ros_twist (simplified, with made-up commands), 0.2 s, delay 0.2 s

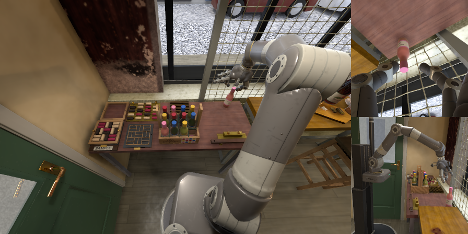R 737 -81 1107, 28 0 -96, 35 93 10, 42, tips 0 -34 175, 30 123 159, 0 31 178, -30 119 162. Base. Camera 12 171 1664, 59 11 -80, 18 -98 0

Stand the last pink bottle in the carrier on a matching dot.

twist: {linear: {x: 0.087, y: -0.044, z: -0.029}, angular: {x: -0.01, y: -0.13, z: 0.52}}
gripper: {position: 0.042}
thumb: {thumb_x: 0.000, thumb_y: 0.000, thumb_z: 0.000}
index: {index_x: 0.000, index_y: 0.000, index_z: 0.000}
middle: {middle_x: 0.000, middle_y: 0.000, middle_z: 0.000}
ring: {ring_x: 0.000, ring_y: 0.000, ring_z: 0.000}
cmd_vel: {linear: {x: 0.000, y: 0.000}, angular: {z: 0.00}}
